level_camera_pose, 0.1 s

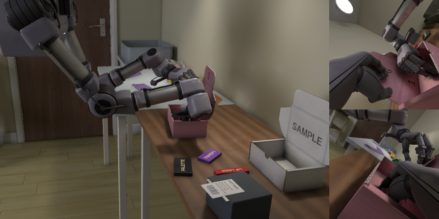R 89 494 1246, -4 93 37, -13 -37 92, 0, tips 15 49 121, 21 54 126, 5 49 122, -12 43 56, -28 40 51. L 124 383 1336, 64 67 -36, -21 61 77, 28, tips 15 -24 124, 22 -67 125, 5 -67 125, -11 -40 66, -27 -38 59. Base. Camera 508, 1 32 95, 100 -3 0
R522624561496593537487463592000t500500500i500500500m500500500r500500500l500500500 L531596584564567464479561577028t500500500i500500500m500500500r500500500l500500500 B500500500

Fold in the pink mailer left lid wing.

R521626561495593536488464592000t503521488i498480490m500487493r500499500l500499500 L525595583559570460482560578021t500498500i499505500m500504500
